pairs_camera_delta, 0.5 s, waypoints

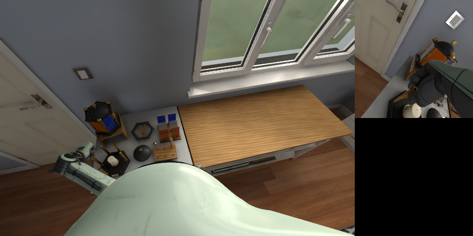R -524 233 872, 0 57 82, -22 -80 56, 6, tips 19 43 149, 31 67 150, 8 69 150, -14 52 67. Base. Camera 1787, 0 -57 -82

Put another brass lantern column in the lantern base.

position x=+0 y=+3 z=+5 rotation rx=+0.1 ry=-0.1 rz=+0.1 grip=-6 thumb thumb_x=+1 thumb_y=+14 thumb_z=-4 index index_x=-2 index_y=-8 index_z=-3 middle middle_x=+0 middle_y=-6 middle_z=-3 ring ring_x=+0 ring_y=+0 ring_z=+0
